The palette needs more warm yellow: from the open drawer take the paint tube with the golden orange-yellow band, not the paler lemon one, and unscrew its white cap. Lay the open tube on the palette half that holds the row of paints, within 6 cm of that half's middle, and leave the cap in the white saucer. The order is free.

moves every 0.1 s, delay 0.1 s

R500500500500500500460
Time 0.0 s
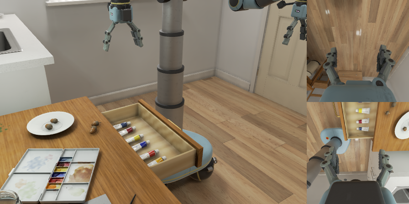C527 R472568491500600500415499448104e401500525 L638570519500600501585500552104e598537583

R503502494500504500460
R507506485500511500460
R514511472500519500460
R520516462500527500460
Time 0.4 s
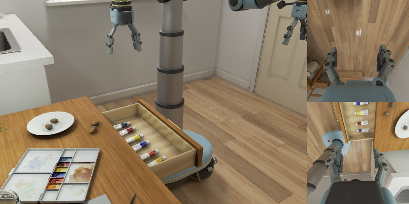C527 R474571484500600500408500461070e409515529 L638570519500600501585500552104e598537583

R524519456500532500468
R525519454499533500500
R525519454499533501500
R524519454499533501500
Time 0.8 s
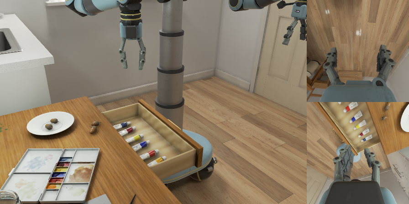C527 R484579465500600501400500507038e436535526 L638570519500600501585500552104e598537583

R524519454499533500500
R524519454499533500500
R524519453499533500500
R524518453498533501500
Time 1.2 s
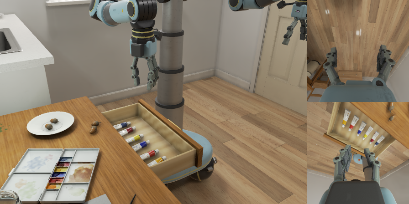C527 R494587446500600502415499552038e458537515 L638570519500600501585500552104e598537583

R521516458498530501500
R517513466498525500500 L500499501
R511509474498518500500
R507506482498512500500
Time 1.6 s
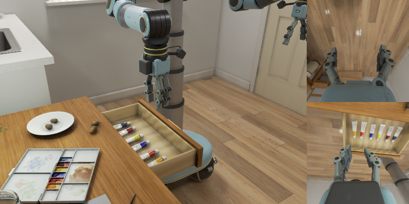C527 R502593431500600501439499579038e473531504 L638570519500600501585500552104e598537583

R504503490499507500500
R501501496499504500500
R499500499499501500500
R499500500
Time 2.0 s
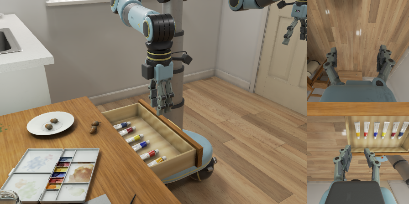C527 R503594428500600501445499583038e475530502 L638570519500600501585500552104e598537583

hold
R500502500 L500502500
R500507500e500507500 L500507500e500507500
R500513500e499515500 L500514501e500515500
